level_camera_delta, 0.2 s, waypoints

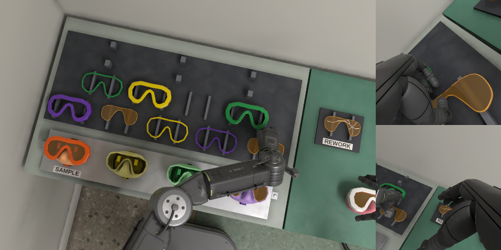R 431 854 -56, -45 89 8, 18 0 98, 81, tips 12 -9 104, 18 87 105, 3 88 106, -10 88 102, -23 85 88. L 271 1117 106, 0 100 0, -21 0 -98, 10, tips 14 -23 91, 14 -56 92, 5 -37 62, -8 -34 56, -18 -33 50. Base. Camera 1146, 1 99 14, 100 -1 0

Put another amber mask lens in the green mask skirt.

R500500500t500500500i500499500m500500500r500500500l500502499 L500514500500500500501t500500500i500500500m500500500r500500500l500500500 B500500500
